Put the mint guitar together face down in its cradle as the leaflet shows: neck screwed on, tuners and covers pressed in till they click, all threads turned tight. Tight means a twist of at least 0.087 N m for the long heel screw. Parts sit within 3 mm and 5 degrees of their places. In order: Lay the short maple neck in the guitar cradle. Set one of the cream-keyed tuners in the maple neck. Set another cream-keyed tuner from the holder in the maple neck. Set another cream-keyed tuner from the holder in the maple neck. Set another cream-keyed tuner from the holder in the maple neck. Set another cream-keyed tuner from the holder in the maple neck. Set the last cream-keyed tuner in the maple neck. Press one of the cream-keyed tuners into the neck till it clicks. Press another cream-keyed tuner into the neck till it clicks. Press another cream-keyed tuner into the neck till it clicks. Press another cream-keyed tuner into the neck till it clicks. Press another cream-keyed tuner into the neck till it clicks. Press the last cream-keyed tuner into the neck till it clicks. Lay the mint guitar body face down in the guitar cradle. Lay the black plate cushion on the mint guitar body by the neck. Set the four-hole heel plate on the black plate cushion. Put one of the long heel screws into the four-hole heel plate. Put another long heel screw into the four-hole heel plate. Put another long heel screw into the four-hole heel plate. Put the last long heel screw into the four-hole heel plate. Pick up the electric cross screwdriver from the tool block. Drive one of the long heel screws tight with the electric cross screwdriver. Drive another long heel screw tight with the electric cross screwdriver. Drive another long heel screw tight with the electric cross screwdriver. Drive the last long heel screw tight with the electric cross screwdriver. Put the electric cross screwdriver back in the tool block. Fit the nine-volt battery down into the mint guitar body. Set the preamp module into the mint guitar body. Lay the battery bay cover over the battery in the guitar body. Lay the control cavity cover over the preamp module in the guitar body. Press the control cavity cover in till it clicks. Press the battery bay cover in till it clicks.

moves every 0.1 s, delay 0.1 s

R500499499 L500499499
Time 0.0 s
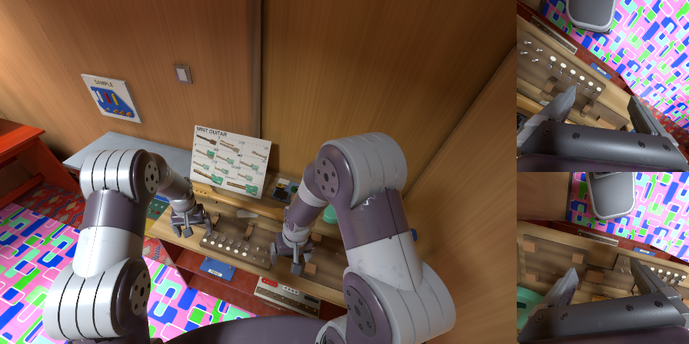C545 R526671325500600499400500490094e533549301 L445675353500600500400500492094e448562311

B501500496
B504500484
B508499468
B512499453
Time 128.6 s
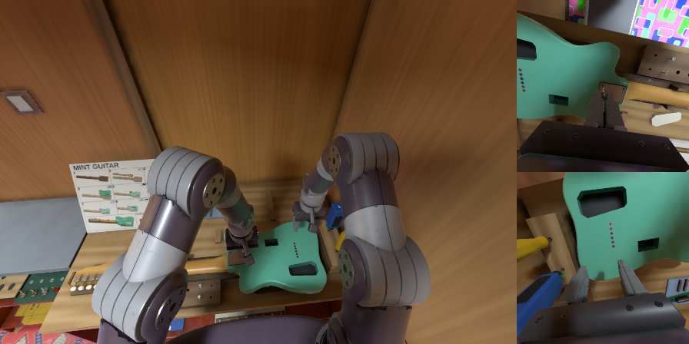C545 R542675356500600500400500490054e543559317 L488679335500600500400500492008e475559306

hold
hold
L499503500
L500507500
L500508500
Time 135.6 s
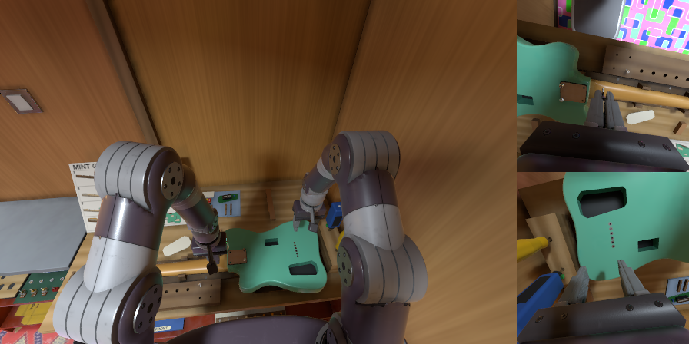C545 R542674356500600500400500490054e543558317 L467676331499600500400499492008e462554304

L518501526
L510506515
L504507507
L501503502
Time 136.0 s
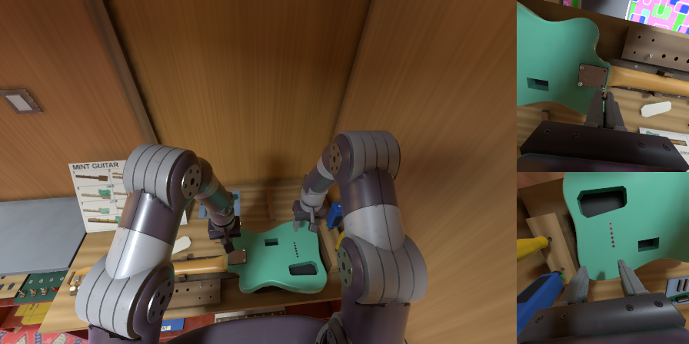C545 R542674356500600500400500490054e543558317 L475677343500600499400500492008e466559309

hold
hold
hold
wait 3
L499503499
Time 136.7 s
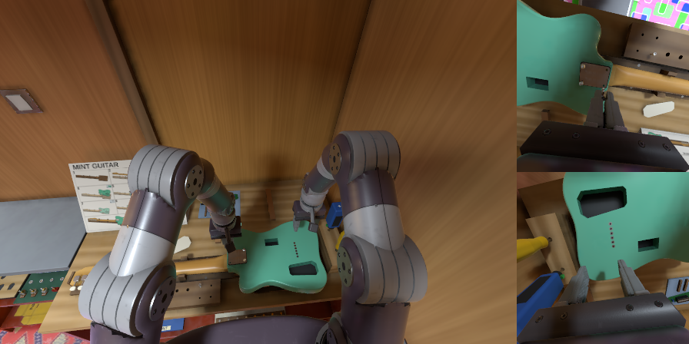C545 R542674356500600500400500490054e543558317 L475678344500600500400500492008e466560309

L498507499
L499508499
L500508499
L500508499
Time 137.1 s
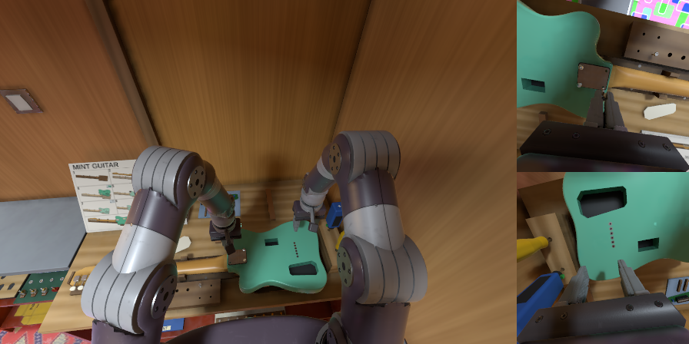C545 R542674356500600500400500490054e543558317 L475681344500600500400500492008e466562311

L499508499
hold
hold
L500499499
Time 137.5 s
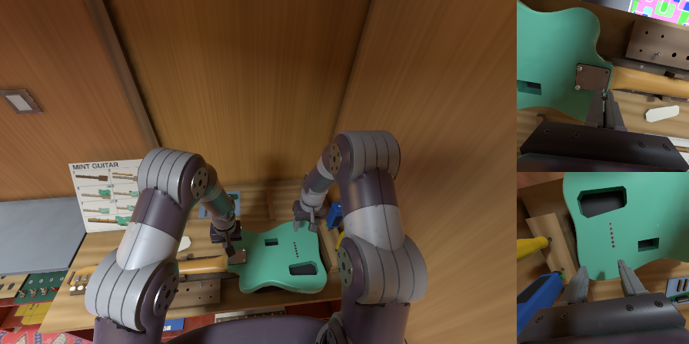C545 R542674356500600500400500490054e543558317 L475684344500600500400500492008e467564313

hold
L500501499
L500506499
L499512499
L499514499
L500512499
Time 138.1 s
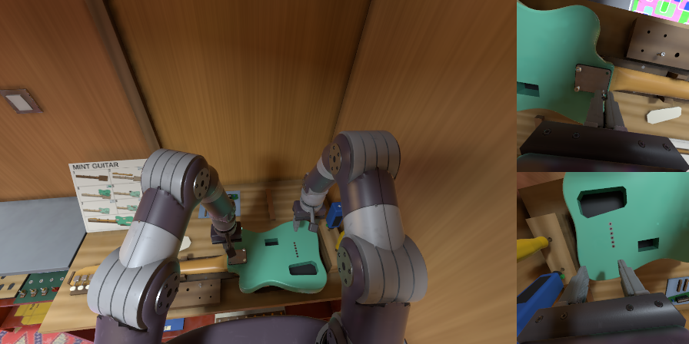C545 R542674356500600500400500490054e543558317 L475687344500600499400500492008e467566314

L500506499
hold
L500499499
hold
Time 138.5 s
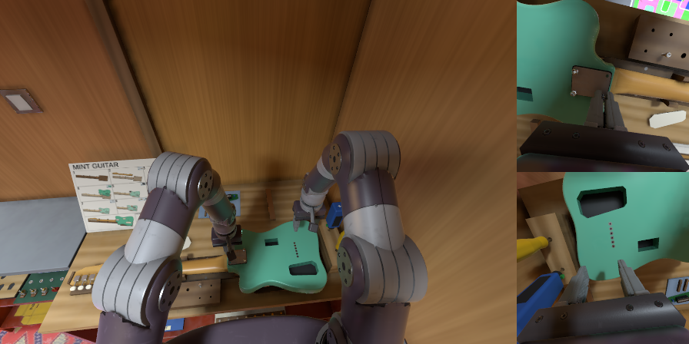C545 R542674356500600500400500490054e543558317 L475690343500600500400500492008e468569316

L500499499500500500518
hold
hold
hold
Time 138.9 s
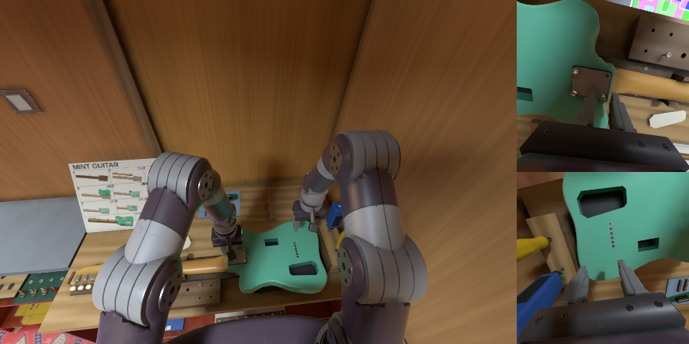C545 R542674356500600500400500490054e543558317 L475690343500600499400500492026e468569316

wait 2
L498498498
L495493494
L490488488
L480490478
L470495468
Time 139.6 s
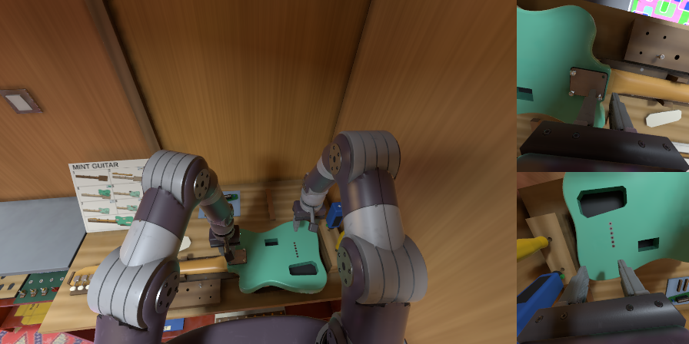C545 R542674356500600500400500490054e543558317 L473687341500600500400500492026e466566314

L465500463
L464505461
L468512465
L474518471500501501500
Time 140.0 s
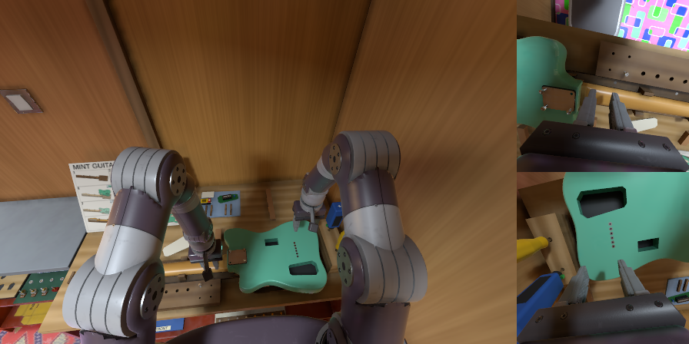C545 R542674356500600500400500490054e543558317 L459687327500600500400500492026e458561311

L483520481
L491519489500500500500
L497512495
hold
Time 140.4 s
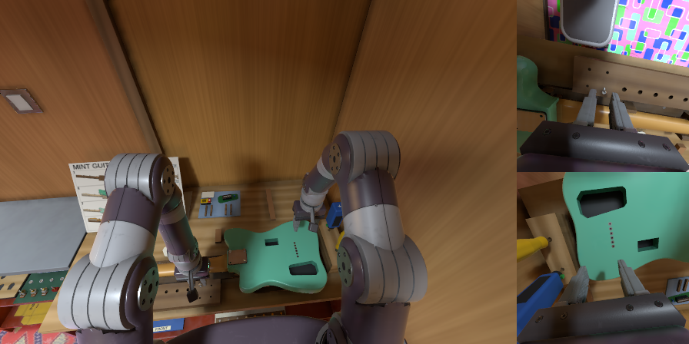C545 R542674356500600500400500490054e543558317 L451695319500600500400500492026e452568315

L500499499
hold
hold
hold
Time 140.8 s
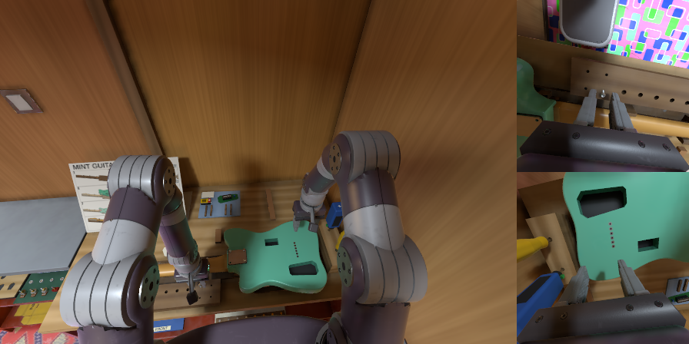C545 R542674356500600500400500490054e543558317 L451696318500600500400500492026e451569316

L500507500
L499513500
L499509500
hold
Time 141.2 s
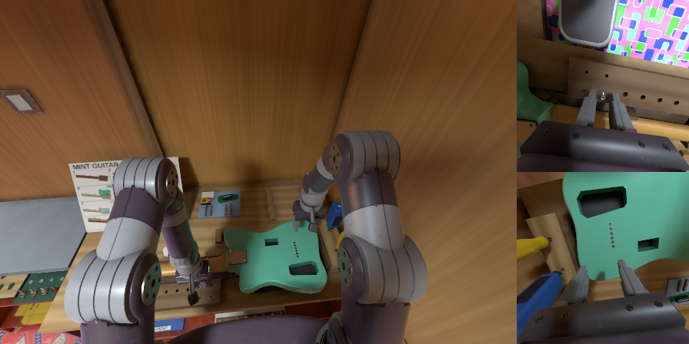C545 R542674356500600500400500490054e543558317 L451700318500600500400500492026e451572318

hold
hold
L500500499
L500500499500500500474
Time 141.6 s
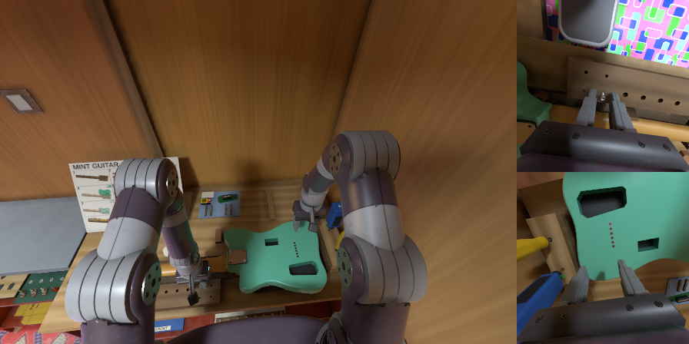C545 R542674356500600500400500490054e543558317 L451700318500600500400500492026e451573318

hold
hold
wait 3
L500498499
L500492499
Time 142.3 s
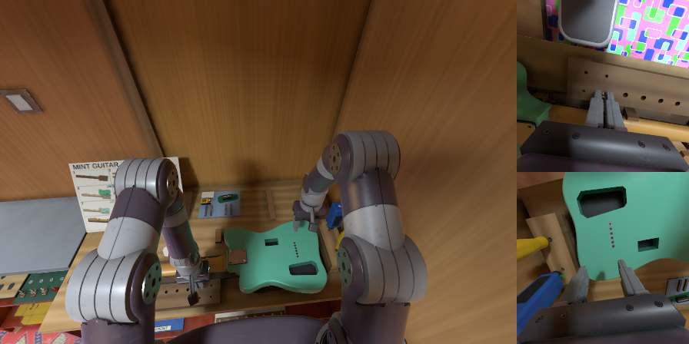C545 R542674356500600500400500490054e543558317 L451700318500600500400500492008e451573318

L500485499
L500482499
L501481500
L504478502
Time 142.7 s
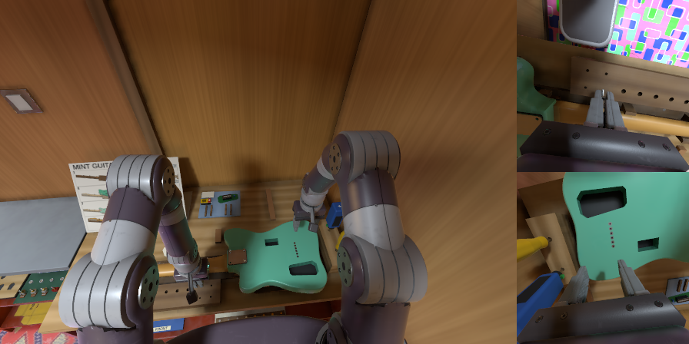C545 R542674356500600500400500490054e543558317 L451696318500600500400500492008e451568315

L509474505
L517469509
L524466514
L532474519
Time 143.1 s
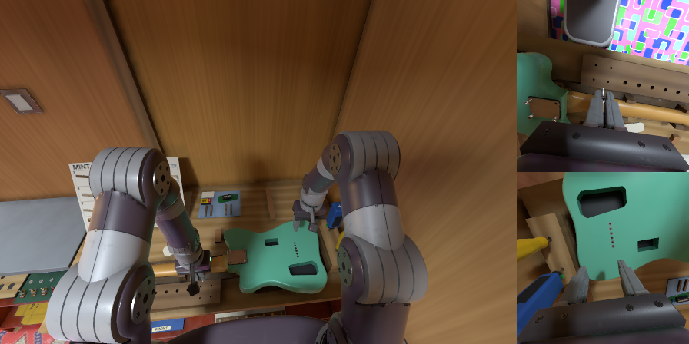C545 R542674356500600500400500490054e543558317 L455684321500600500400500492008e455558307

L538484523
L537492523500499499500
L532498520
L522503513
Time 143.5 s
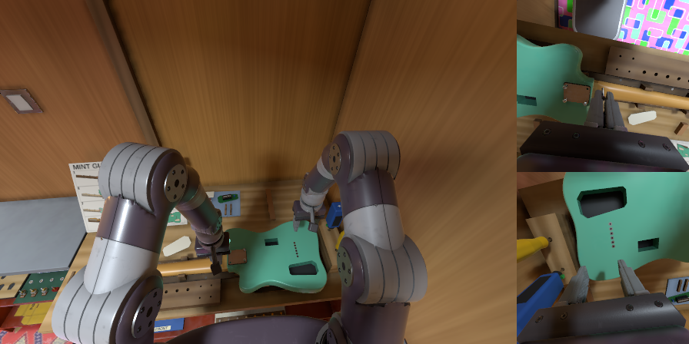C545 R542674356500600500400500490054e543558317 L469676330499600500400499492008e463554303

L512507507
hold
L500502500
hold
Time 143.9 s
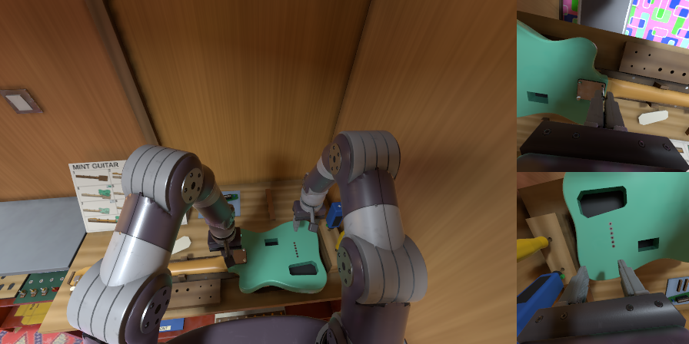C545 R542674356500600500400500490054e543558317 L476678334500600500400500491008e467557305

hold
L500499499
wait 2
L500502500
L500506500
